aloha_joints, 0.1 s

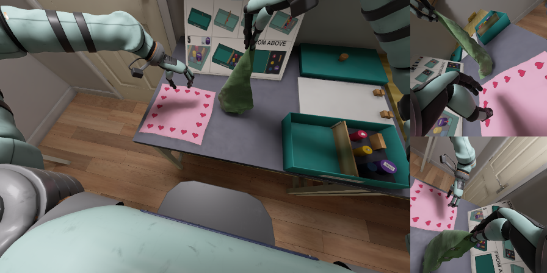R joints 87 39 -37 101 108 -104 50, 521 -5 271, 1 2 -100, 57 82 2, 0, tips 12 35 106, 18 42 106, 3 40 106. L joints 100 80 -96 107 134 -44 -28, 509 201 111, 0 0 -100, -34 94 0, 39, tips 12 -14 104, 18 -65 105, 4 -65 105. Torso joints 177. Base. Head 13 54. Camera 170 17 489, 38 13 -91, 22 -97 -5
[1.737, 1.391, -1.683, 1.872, 2.335, -0.774, -0.484, 0.48, 0.012, -0.014, 0.104, 0.018, -0.065, 0.105, 0.004, -0.065, 0.105, 1.523, 0.682, -0.641, 1.758, 1.882, -1.816, 0.877, 0.00, 0.012, 0.035, 0.106, 0.018, 0.042, 0.106, 0.003, 0.040, 0.106, 0.177, 0.000, 0.000, 0.000, 0.227, 0.948]

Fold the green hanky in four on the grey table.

[1.737, 1.391, -1.683, 1.872, 2.335, -0.774, -0.484, 0.49, 0.013, -0.013, 0.104, 0.018, -0.065, 0.105, 0.004, -0.065, 0.105, 1.523, 0.683, -0.642, 1.758, 1.884, -1.817, 0.878, 0.00, 0.014, 0.053, 0.100, 0.016, 0.031, 0.101, 0.004, 0.035, 0.103, 0.177, 0.000, 0.000, 0.000, 0.227, 0.948]
